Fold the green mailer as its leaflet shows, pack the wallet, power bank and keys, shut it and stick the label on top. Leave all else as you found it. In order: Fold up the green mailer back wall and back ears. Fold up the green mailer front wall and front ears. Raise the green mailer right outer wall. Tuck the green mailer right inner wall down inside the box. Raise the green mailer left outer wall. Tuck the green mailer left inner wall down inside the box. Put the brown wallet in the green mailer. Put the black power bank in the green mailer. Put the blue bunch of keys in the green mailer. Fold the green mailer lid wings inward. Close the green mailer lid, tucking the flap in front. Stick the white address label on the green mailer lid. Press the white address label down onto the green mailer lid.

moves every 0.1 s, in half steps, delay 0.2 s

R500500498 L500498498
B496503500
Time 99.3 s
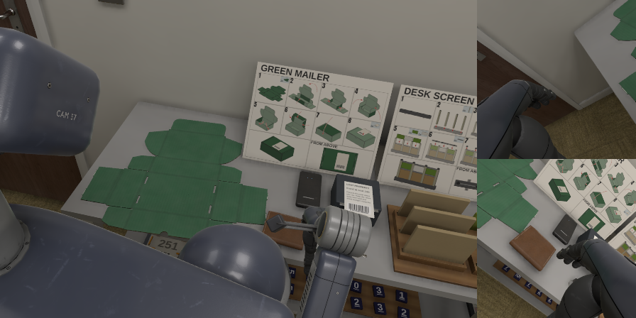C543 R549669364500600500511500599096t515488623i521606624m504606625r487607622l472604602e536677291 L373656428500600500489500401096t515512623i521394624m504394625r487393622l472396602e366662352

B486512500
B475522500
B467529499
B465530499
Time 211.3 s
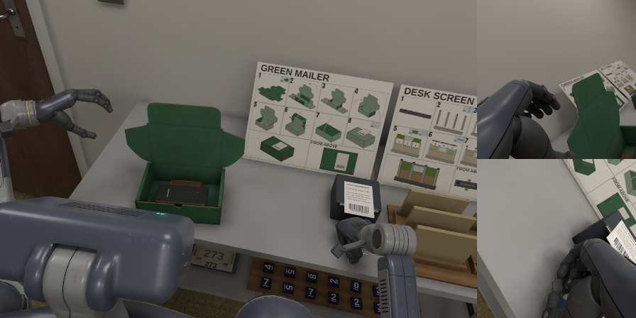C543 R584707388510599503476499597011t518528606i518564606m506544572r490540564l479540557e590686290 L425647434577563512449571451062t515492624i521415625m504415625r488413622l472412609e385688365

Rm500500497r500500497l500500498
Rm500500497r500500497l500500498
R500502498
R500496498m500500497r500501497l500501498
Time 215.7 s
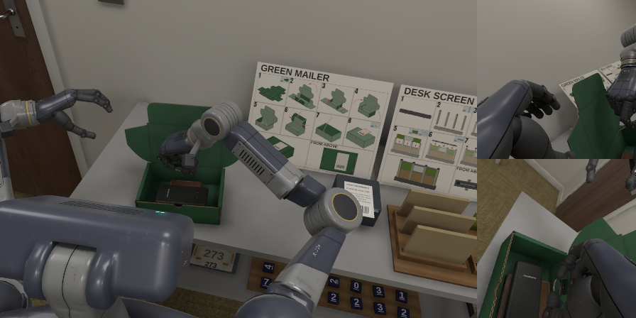C543 R474672419504599510408499538011t517529607i518564608m506544566r490542559l478541553e559650369 L425647434577563512449571451062t515492624i521415625m504415625r488413622l472412609e385688365

R502548498
R502564498
R500568498e505538495
R499568496e507534493
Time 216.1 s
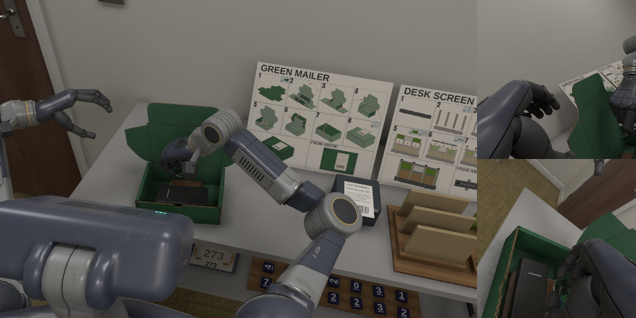C543 R475679419504599510408500538011t517529607i518564608m506544566r490542559l478541553e560653369 L425647434577563512449571451062t515492624i521415625m504415625r488413622l472412609e385688365

R501560496e505534493
R502550498e501528496
R500540498t500501499i501497498r500500501
R502522498t500501500i500499500r500500501
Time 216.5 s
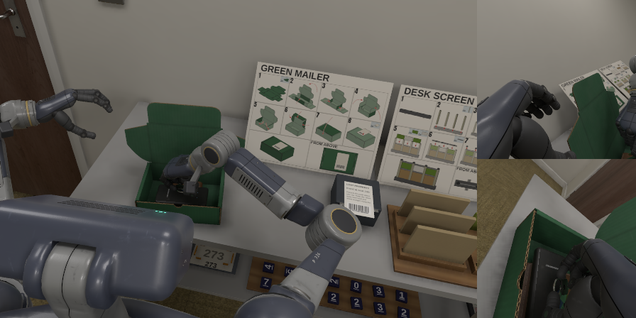C543 R475693418504599510408500538011t517529607i518564608m506544566r490542559l478541553e562661367 L425647434577563512449571451062t515492624i521415625m504415625r488413622l472412609e385688365

Rt500499500i500501500r500500499
Rt500497500i500502500r500500499
Rt499496501i499504500
Rt499495500i499505500
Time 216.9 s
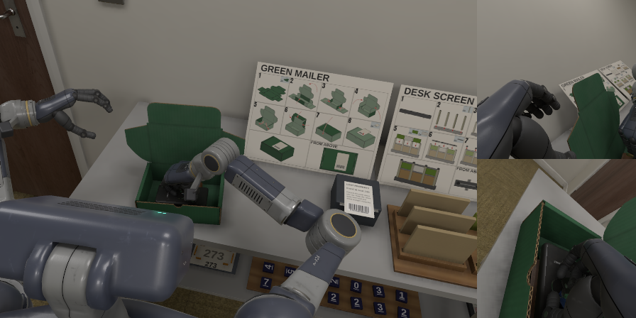C543 R475697418503599510408499538012t518528607i518565608m506544566r490542559l479541553e562664366 L425647434577563512449571451062t515492624i521415625m504415625r488413622l472412609e385688365

Rt499493500i499510500m500499504r500499503l500499502
Rt499493500i498510500m500499505r500498503l501498503
Rt500496500i499509500m500500506r500497504l501498503
Rt500499500m500500504r500499503l501499503
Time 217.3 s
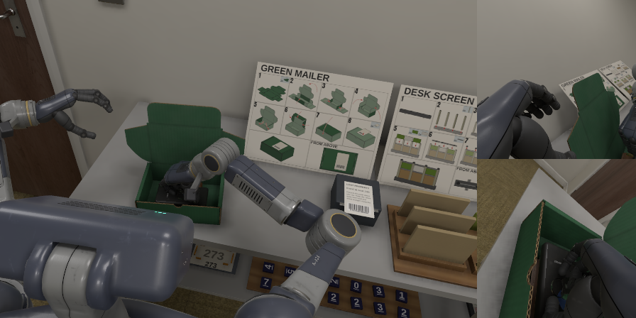C543 R475697418503599510408499538022t517521607i517572607m506544568r490541560l478540554e562664366 L425647434577563512449571451062t515492624i521415625m504415625r488413622l472412609e385688365

R500496498
R500476498i500501500r500500502
R500452498i500498500m500500501r500500502l500500501
R499432494i500496500l500500501
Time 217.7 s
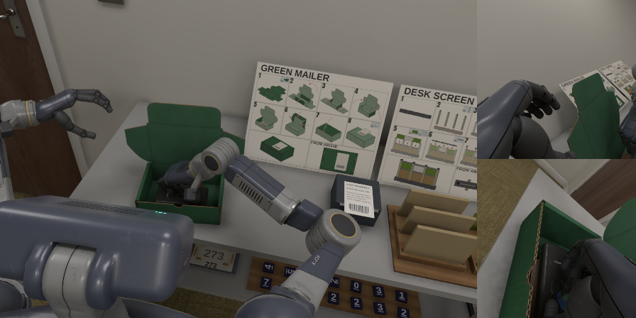C543 R475697418504599510408500538027t517519607i516578608m506544573r490540564l479538558e562664366 L425647434577563512449571451062t515492624i521415625m504415625r488413622l472412609e385688365

R501422490r500501501e491456509
R501430482r500501501l500501501e499454504
R501448478i500499500
R500472484
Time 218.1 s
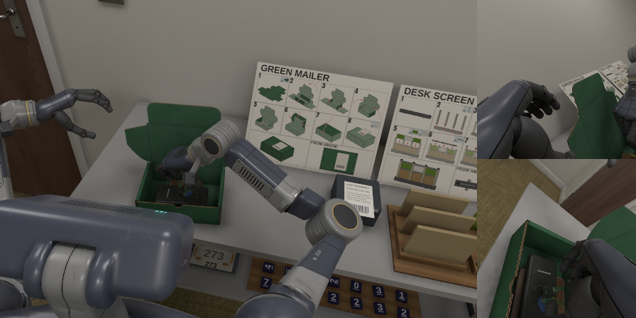C543 R474681417504599510408500538025t516519607i516575608m506544574r490540566l479538559e561655368 L425647434577563512449571451062t515492624i521415625m504415625r488413622l472412609e385688365

hold
hold
hold
hold
hold
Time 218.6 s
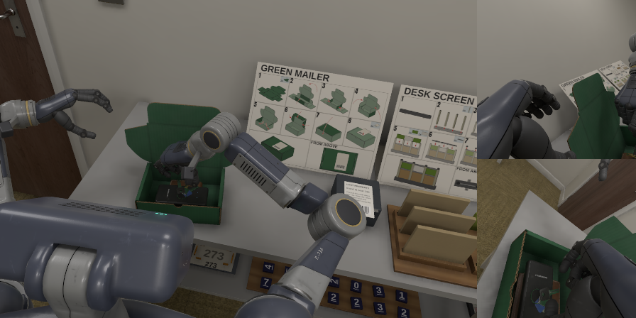C543 R474677415504599510408499538025t516519607i516574608m506544574r490540566l478539559e561653368 L425647434577563512449571451062t515492624i521415625m504415625r488413622l472412609e385688365

Rt500499503i500503505m500500504r500500501
Rt501491512i500513514m499503520r500498512l501498505
Rt501480516i501524516m498524542r499507537l501500526
Rt497473512i503526510m498555545r497546554l497524546
Rt498478505i505517503m499553530r498564542l492560539
Rt500488500m500538509r499557517l492563517
